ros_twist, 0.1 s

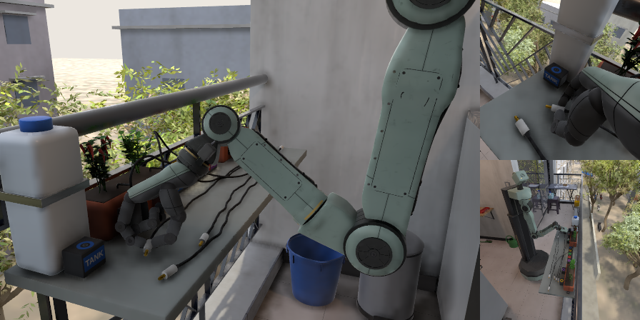R 404 290 18, -23 27 -94, 76 65 0, 0, tips 23 42 129, 25 68 131, 8 54 76, -14 51 68. Base. Camera -155 613 371, 68 -68 -28, -70 -71 0

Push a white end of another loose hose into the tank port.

twist: {linear: {x: 0.010, y: 0.019, z: 0.052}, angular: {x: -0.42, y: -0.44, z: 0.38}}
gripper: {position: 0.000}
thumb: {thumb_x: 0.005, thumb_y: 0.016, thumb_z: -0.008}
index: {index_x: 0.002, index_y: -0.015, index_z: -0.005}
middle: {middle_x: 0.000, middle_y: 0.000, middle_z: 0.000}
ring: {ring_x: 0.000, ring_y: 0.000, ring_z: 0.000}
cmd_vel: {linear: {x: 0.000, y: 0.000}, angular: {z: 0.00}}
